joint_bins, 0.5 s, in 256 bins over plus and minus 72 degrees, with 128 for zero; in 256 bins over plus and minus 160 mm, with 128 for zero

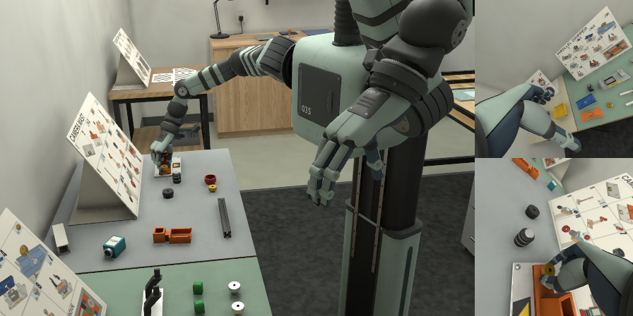R joints 128 107 31 69 42 -28 -141, 293 -596 31, 0 0 -100, 92 39 0, 11, tips 14 23 105, 14 56 105, 5 38 58, -8 35 53. L joints 154 -10 -77 113 -72 -22 -13, 397 396 442, 0 0 -100, -100 0 0, 81, tips 13 10 103, 18 -89 104, 3 -89 105, -11 -90 102. Torso joints 821. Base. Camera 750 774 710, -43 -80 -42, -87 49 -3

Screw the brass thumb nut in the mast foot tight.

128 128 128 128 128 128 128 46 117 127 128 137 129 128 128 128 128 128 128 128 128 128 128 128 128 128 128 255 128 128 128 128 128 128 128 128 128 128 128 128 128 128 128 128
